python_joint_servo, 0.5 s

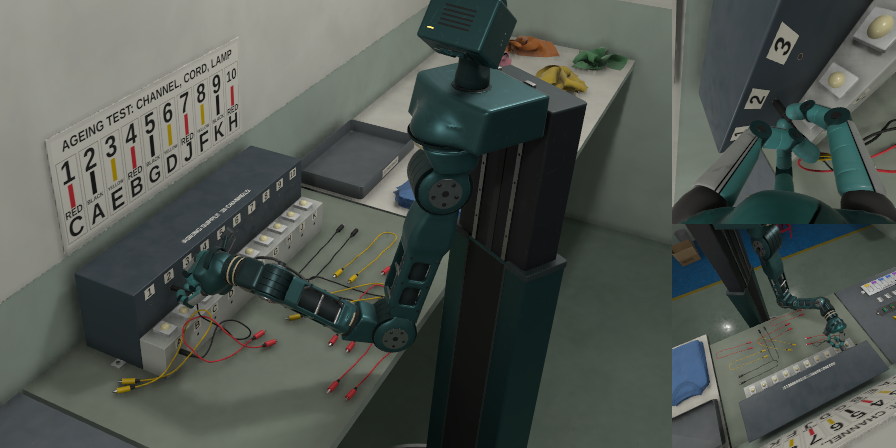R joints 27 5 118 -51 -46 -139, 464 -328 935, 38 -66 -64, -32 56 -77, 20, tips 0 30 106, 10 6 148, -11 7 148. Torso joints 617. Base. Camera 973 1043 2009, -46 -71 -53, -85 53 3
arm.servo_j([0.463, 0.092, 2.056, -0.884, -0.797, -2.433])
arm.gripper.move(0.020)
arm.move_thumb(0.000, 0.030, 0.106)
arm.move_index(0.010, 0.006, 0.148)
arm.move_middle(-0.011, 0.007, 0.148)
torso.move(0.617)
base.move(0.000, 0.000, 0.000)

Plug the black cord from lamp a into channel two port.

arm.servo_j([0.464, 0.093, 2.053, -0.885, -0.795, -2.432])
arm.gripper.move(0.026)
arm.move_thumb(0.000, 0.029, 0.105)
arm.move_index(0.014, 0.008, 0.151)
arm.move_middle(-0.014, 0.008, 0.151)
